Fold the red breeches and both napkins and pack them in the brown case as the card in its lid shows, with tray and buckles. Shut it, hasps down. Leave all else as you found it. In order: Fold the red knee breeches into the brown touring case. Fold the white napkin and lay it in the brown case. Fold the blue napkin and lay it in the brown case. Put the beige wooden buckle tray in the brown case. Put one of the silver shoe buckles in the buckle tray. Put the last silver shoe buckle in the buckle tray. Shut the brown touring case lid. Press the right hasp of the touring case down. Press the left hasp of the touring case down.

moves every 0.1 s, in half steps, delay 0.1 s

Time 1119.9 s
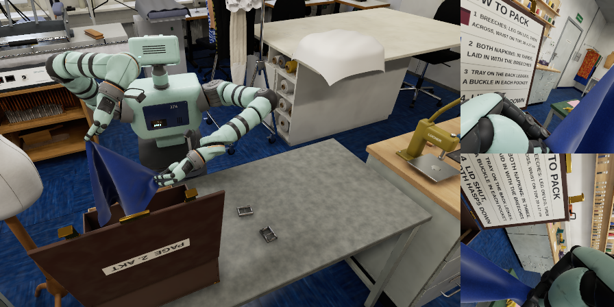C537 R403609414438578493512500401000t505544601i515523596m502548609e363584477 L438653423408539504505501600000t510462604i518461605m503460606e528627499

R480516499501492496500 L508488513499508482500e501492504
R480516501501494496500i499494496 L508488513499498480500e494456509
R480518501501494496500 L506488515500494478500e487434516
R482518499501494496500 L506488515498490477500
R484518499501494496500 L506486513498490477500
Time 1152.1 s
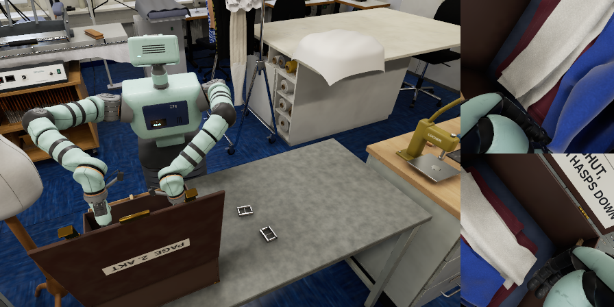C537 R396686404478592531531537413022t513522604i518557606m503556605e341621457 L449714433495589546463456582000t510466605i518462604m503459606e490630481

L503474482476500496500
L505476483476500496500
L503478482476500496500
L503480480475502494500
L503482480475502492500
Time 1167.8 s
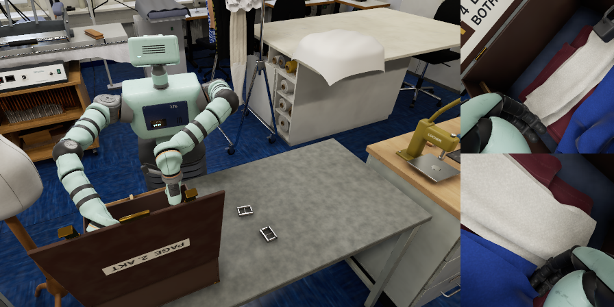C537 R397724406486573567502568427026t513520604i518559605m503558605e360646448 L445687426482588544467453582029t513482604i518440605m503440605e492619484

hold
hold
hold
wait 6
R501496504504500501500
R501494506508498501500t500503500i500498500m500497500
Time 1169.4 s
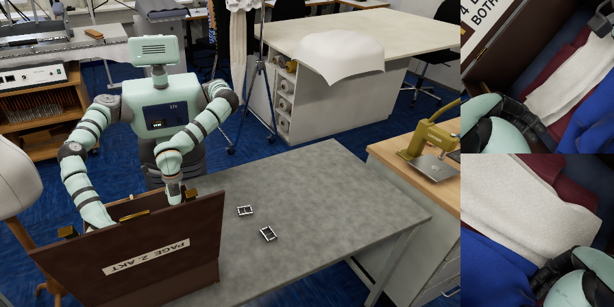C537 R397723406485567572502573432015t513526604i518554605m503552605e363648448 L445687426482588544467453582029t513482604i518440605m503440605e492619484

R502496498t500504500i500496500m500495500
R502498500t500504500i500496500m500495500
R500498500t500504500i500495500m500495500
R500498500t500504500i500495500m500494500
R502500502t500504500i500495500m500494500
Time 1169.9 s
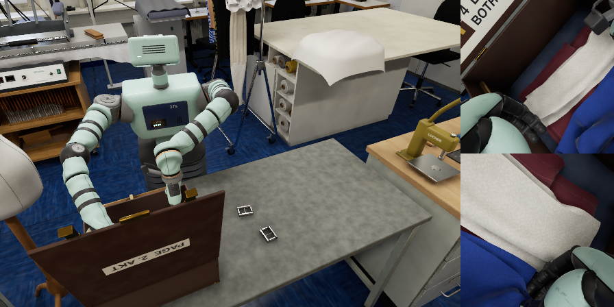C537 R397723405485567573502574432002t513531604i518548605m503545606e365649448 L445687426482588544467453582029t513482604i518440605m503440605e492619484

Rt500505500i500495500m500494500
Rt500506500i500494499m500495499
Ri500493498
Rt501511497m501494497
Rt502526489i498485493m501489494
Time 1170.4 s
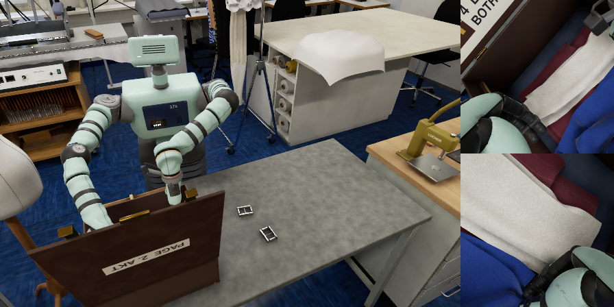C537 R397724405485567573502574432000t513531606i518543606m503542607e365650448 L445687426482588544467453582029t513482604i518440605m503440605e492619484

Rt505538479i497477488m502485491
Rt505540474i496474485m501484489
R500496502t506538476
hold
Rt505533478m502489494
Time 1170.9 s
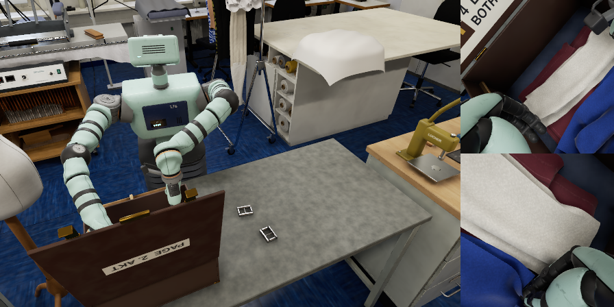C537 R397724405485567573502574432000t513539604i519542605m504535603e365650448 L445687426482588544467453582029t513482604i518440605m503440605e492619484

Rm501491495
L502496502
hold
Rm501492494
hold
hold
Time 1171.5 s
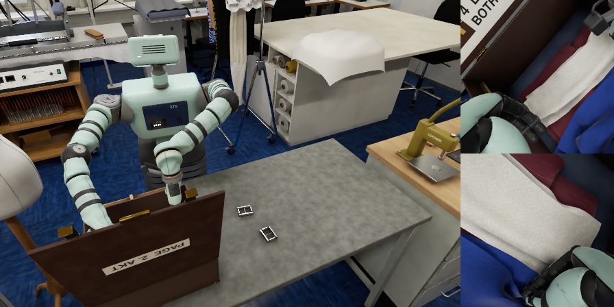C537 R397724405485567573502574432000t512542603i519542606m504532602e366650448 L445686426482588544467453582029t513482604i518440605m503440605e492619484

Rt507523483i497482488m501496497
Rt506520485
Rt506520486i498484489
hold
hold
Ri498485490
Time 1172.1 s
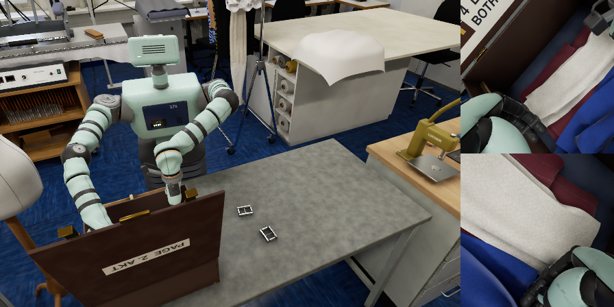C537 R397724405485567573502574432000t510552598i517534602m504531600e365650448 L445686426482588544467453582029t513482604i518440605m503440605e492619484

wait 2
R501490504498500500500
R504482503494498497500
R504472501490494496500
R504466499487492494500
R507464497485492493500
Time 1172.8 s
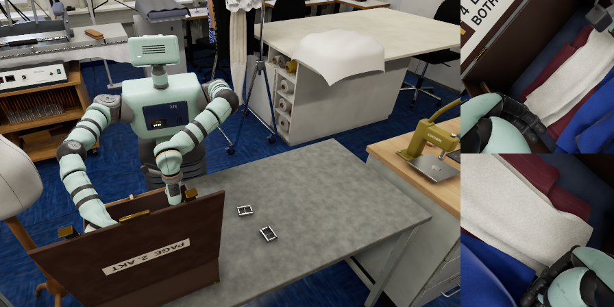C537 R398720404485571568506570429000t510552598i517534602m504531600e363646448 L445686426482588544467453582029t513482604i518440605m503440605e492619484

R509466497487494494500
R509466493487494492500
R512468492485494491500
R513468492485494493500
R513470492485494493500e497478504
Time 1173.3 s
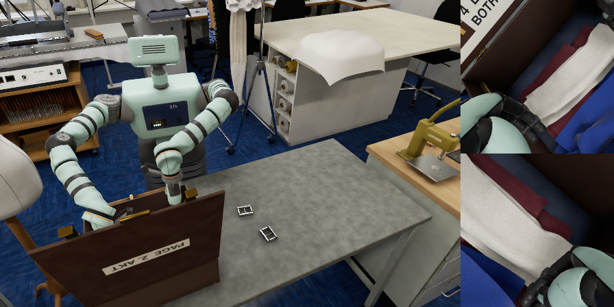C537 R400712401486581557515558420000t510552598i517534602m504531600e356639449 L445686426482588544467453582029t513482604i518440605m503440605e492619484

R512476492487496494500e500486502
R509480493491498494500
R504488499
hold
hold
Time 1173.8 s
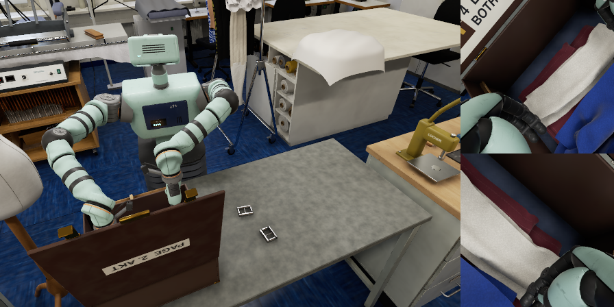C537 R403707399488586549520551416000t510552598i517534602m504531600e354635450 L445686426482588544467453582029t513482604i518440605m503440605e492619484

hold
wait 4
R504492503496498499500 L502504502502500498500t500498500i500502500
R507484505494496497500 L504514501t501493499i500505499m500502500
R513478506493496493500 L505524497504498499500t500497500i500502500m500501500
R517472507491496490500 L507530495509498497500t500501500i500499500m500501500
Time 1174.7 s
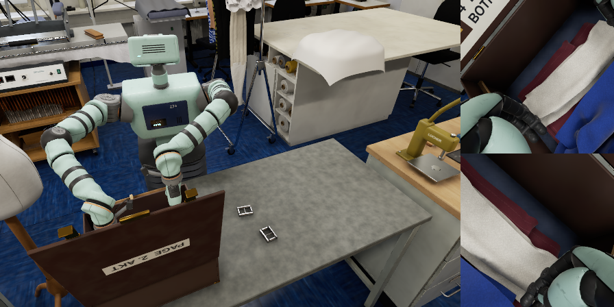C537 R403706399489587547522549415000t510552598i517534602m504531600e353634450 L446688426483588545467452581026t513479604i518442605m503440605e491621483

R515470507491494492500 L507532495509498495500
R515470509491494492500 L505534495507496495500t500502500i500499500
R515470509491494490500 L505534497507496497500
R517470509491494490500 L507532497509498497500
R517470507491496490500 L507532495509498497500
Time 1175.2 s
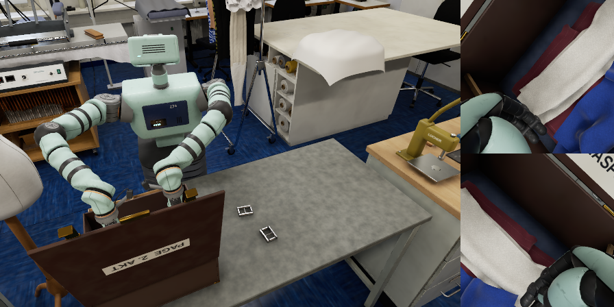C537 R407699400494592539530539413000t510552598i517534602m504531600e349630452 L447698424484584552463446576026t513480604i518441605m503441605e486630480

R517470507491496490500t504499501i500499500m499507503 L505534495507498497500
R515472507491494490500 L505534495507498495500
R515472509491494490500t503499501 L507532495507498495500
R511476508493496493500t503501500i499494498m500504502 L506524499505498497500
R509482506495498495500t502498502i499496497m499505502 L504516501502498498500e478540500
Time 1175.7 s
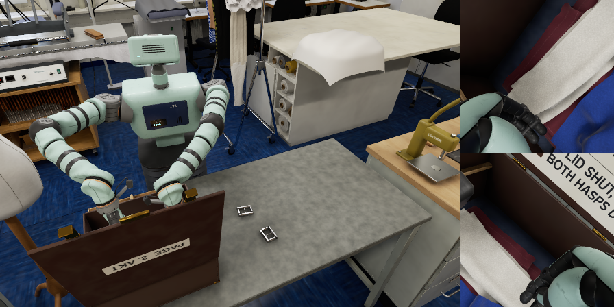C537 R412692401501595531538528412000t511550599i518538604m504533601e345628453 L448708422486580559459441570026t513480604i518441605m503441605e478642479

Rt500486507i500504500m499509504 L504508503
Ri500503499
Rm498509503
Ri500501497m498509503 L501496504500500500500
R501496504t499488504i501502499
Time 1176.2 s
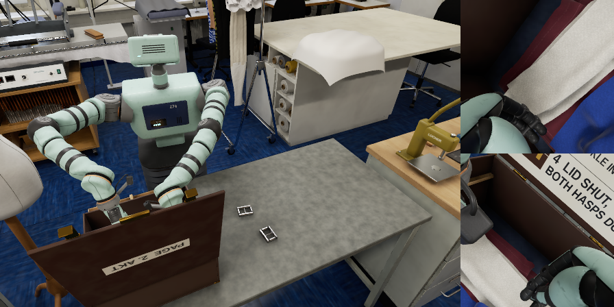C537 R413690401502596529539526412000t511548601i519540604m504535601e344627454 L449711421486579560458441569026t513480604i518441605m503441605e476646479

Rt499489503
R502496502t499491503i501501500m499506503 L503496507
Ri501501501
Rt498491503
Ri501501501
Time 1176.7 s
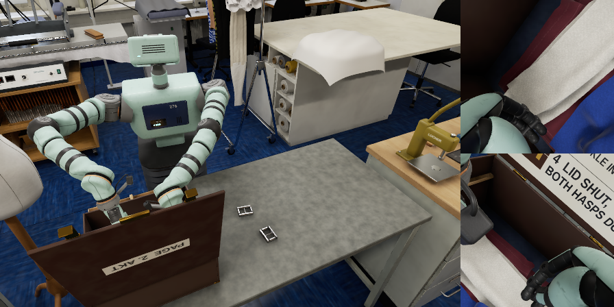C537 R413690401502596529539526412000t512548601i520540602m503537601e345627454 L449711421486579560458441569026t513480604i518441605m503441605e476646479

Rt497491503i501501501
Rt497492503
R502502502e503514494 L501502504e496520499
R502518502t497490503i501502500e496550489 L501518506502500500500e509548495
R502534502502498500500e488584484 L501534506e522572489
R502538500i501502501e487590484 L502538502e529578487
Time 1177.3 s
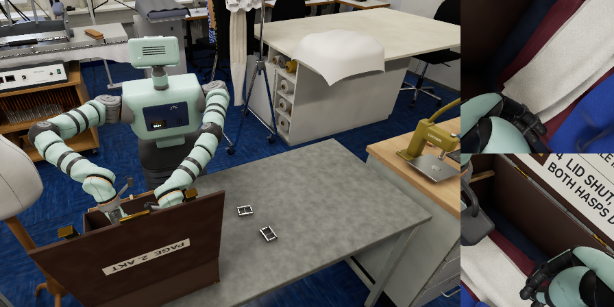C537 R413694402502596529539526412000t512548602i521540602m503537601e344631453 L448714422486578560458440568026t513480604i518441605m503441605e477651478

R502526500t497491503i501501501e488576486 L504526501e526564488
R499504504498500500500t497493503i501500501e491552492 L503504505498500500500e515542494
R501490508i501500500e498526498 Le500518500
Rt496491503i501502501 L500492510
R501498506t496490503
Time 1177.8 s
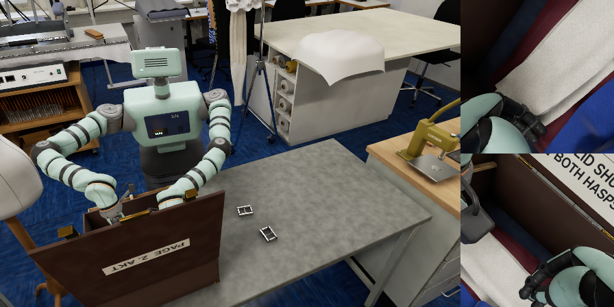C537 R413698401502596529540526412000t513547602i522540603m503538601e340648450 L449718421486579560458441569026t513480604i518441605m503441605e484664476

hold
hold
Ri500501500
hold
Rt496490502i500499499m500506502 L501498506
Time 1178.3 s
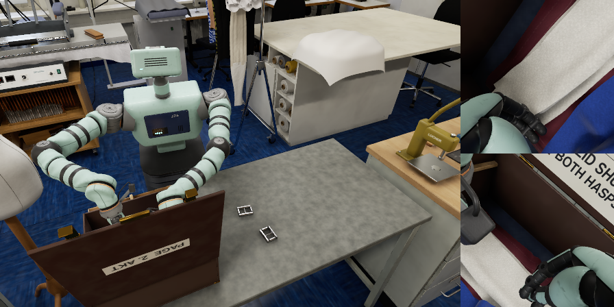C537 R413699401502596529540526412000t513546602i521541603m503537601e340648450 L449719421486579560458440569026t513480604i518441605m503441605e483665476

Rt496485504i501506501m499511503 L501504508504498503500
Rt496479504i501515502m499516503 L503512509508498503500
Rt496477503i501518501m499517502 L503514507510498504500
Ri500514500m500514501 L501514506508498503500
Rt499489500i499507500m501509501 L501512506506500503500
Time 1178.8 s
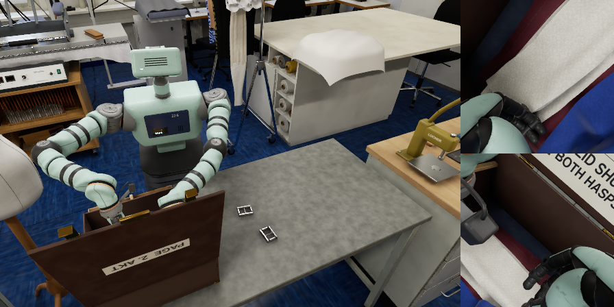C537 R413698401502596529540526412013t509528606i522555604m503553603e340648450 L449722422483575564459436564026t513480604i518441605m503441605e480666476

Rt501494500i498503501 L501510508
Ri498501501m500502501 L501506508
Ri498500501m500500501
Rt502499499i498499500
hold
hold
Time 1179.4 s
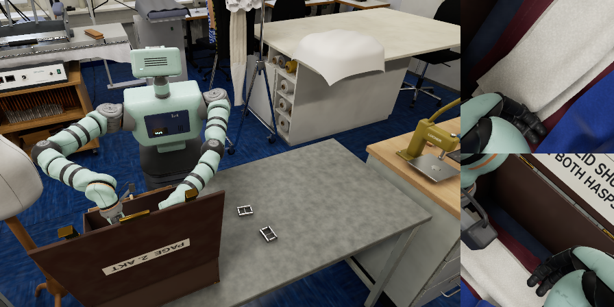C537 R413698401502596529540526412026t511520605i519559605m503559605e340648450 L448724422483574565459434563026t513480604i518442605m503442605e478667477

hold
hold
Rt501500500i499500501
hold
R502498502
R502498500 Lm500499500
Li500499500
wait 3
Lm500499501
hold
hold
L502498511502498500500
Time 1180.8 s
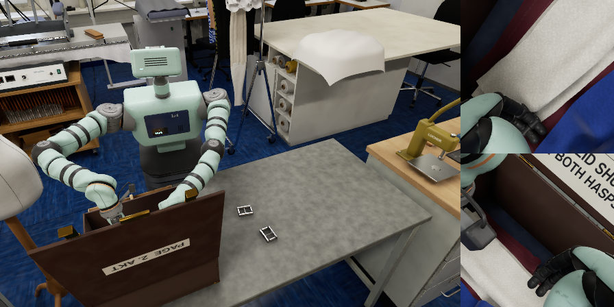C537 R413699401502596529540526412027t512520605i518559606m503559605e340648450 L448724422483574565459434563026t513480604i518441605m503441606e478667477

L499496516
L499496516
L500496514i501500501
L500496514500500502500
L498496514i500501500
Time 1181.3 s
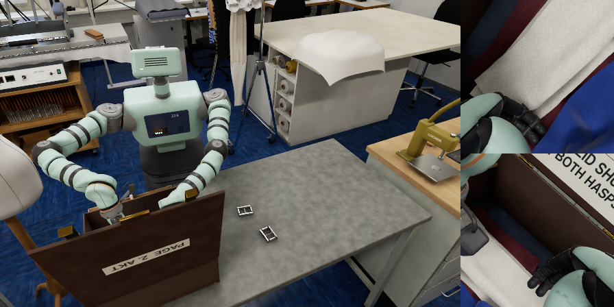C537 R413699401502596529540526412027t512520605i518559606m503559605e340648450 L448724425482573566459434563027t513480604i518441606m503441606e481668477

L498496514m500500499
L498496514
L500496514
L500494512
L498492510
